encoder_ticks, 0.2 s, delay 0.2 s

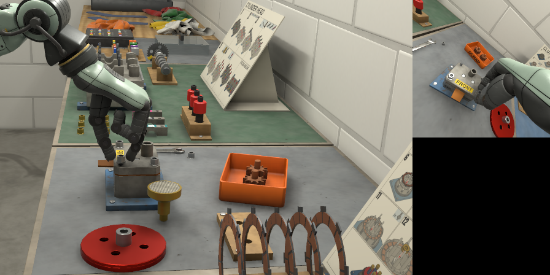R joints -12 -7 120 9 -78 -14, 491 137 96, -1 0 -100, 89 45 -1, 6, tips 19 39 148, 21 74 151, 8 54 75, -13 52 67. Torso joints 771. Camera 911 -761 452, -27 91 -31, 95 30 5
1914,1972,3411,2151,1163,1890,6,19,39,148,21,74,151,8,54,75,-13,52,67,771

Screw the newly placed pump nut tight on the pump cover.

1926,1974,3407,2158,1163,1878,7,20,37,148,21,75,150,8,52,82,-13,49,77,771
